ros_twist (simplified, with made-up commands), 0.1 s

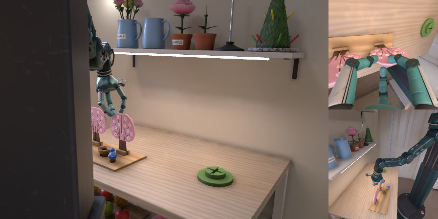R 623 -39 1022, -30 -29 -91, -88 -28 39, 27, tips 0 -22 152, 18 11 152, -19 11 152. Base. Camera -442 -185 1273, 97 -5 -22, -4 -100 2

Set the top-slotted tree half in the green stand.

twist: {linear: {x: -0.024, y: -0.022, z: -0.068}, angular: {x: 0.00, y: 0.00, z: 0.00}}
gripper: {position: 0.027}
thumb: {thumb_x: 0.000, thumb_y: 0.000, thumb_z: 0.000}
index: {index_x: 0.000, index_y: 0.000, index_z: 0.000}
middle: {middle_x: 0.000, middle_y: 0.000, middle_z: 0.000}
cmd_vel: {linear: {x: 0.000, y: 0.000}, angular: {z: 0.00}}
